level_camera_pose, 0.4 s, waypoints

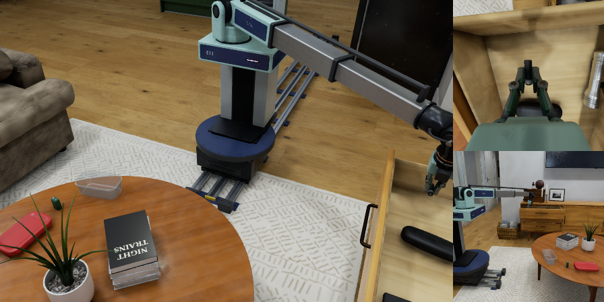R 619 726 821, 12 97 23, 89 0 -46, 13. Camera 1333, 0 59 81, 100 -1 0
R655682455512597523589500454013

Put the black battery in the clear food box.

R636662457515597521582500443000
